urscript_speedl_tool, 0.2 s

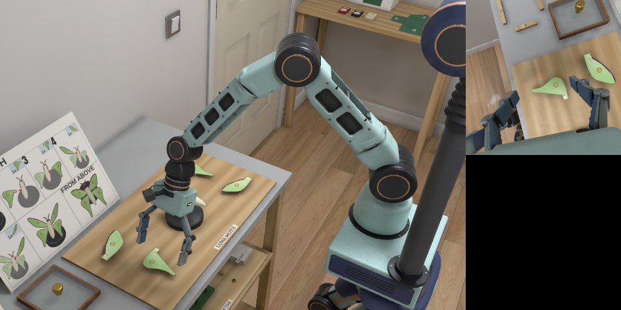R -132 1035 951, -20 93 -32, -84 1 54, 120. Base. Camera 1920, 3 60 80, 100 -5 0

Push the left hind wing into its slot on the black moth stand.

speedl(in_tool([-0.004, 0.006, 0.056, 0.05, -0.02, -0.04]), a=5)
rq_move(33)
set_base([0.000, 0.000, 0.00])
